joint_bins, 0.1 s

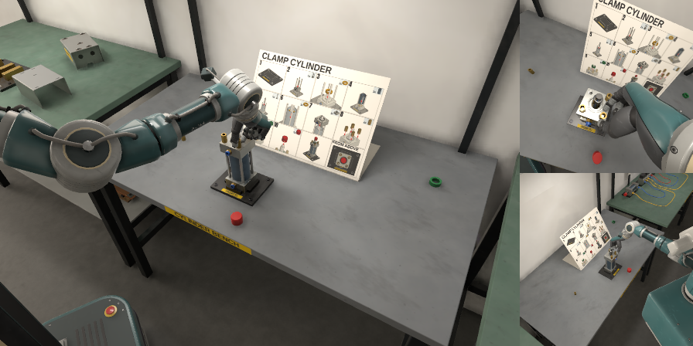R joints 53 22 -48 53 68 -64 -4, 660 -95 191, -31 20 -93, 88 43 -20, 8, tips 14 30 124, 16 64 126, 6 43 74, -10 41 65, -22 39 59. Torso joints 898. Base. Camera 382 -809 771, 31 67 -67, 88 -46 -6

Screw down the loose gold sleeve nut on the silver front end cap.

128 128 128 128 128 128 128 3 128 128 128 128 127 128 128 128 128 128 128 128 128 128 128 128 128 128 128
